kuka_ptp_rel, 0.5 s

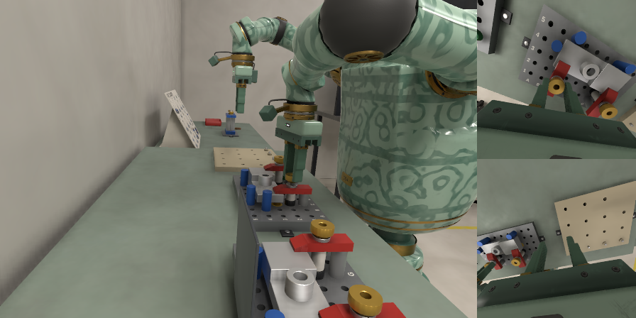R joints 134 45 -119 118 139 -93 92, 421 -200 188, 0 0 -100, 0 -100 0, 40. L joints 104 31 -103 132 115 -95 145, 327 95 78, 0 1 -100, 25 -97 0, 29. Torso joints 308. Base. Camera 514 703 269, -10 -96 -25, -99 9 6

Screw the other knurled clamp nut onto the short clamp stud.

R: PTP_REL {A1 -0.04, A2 -0.07, A3 0.01, A4 -0.13, A5 0.04, A6 -0.02, A7 -0.05}
L: PTP_REL {A1 -2.34, A2 0.70, A3 1.81, A4 -0.31, A5 0.09, A6 -1.87, A7 -17.00}
L: GRIP(0.0)
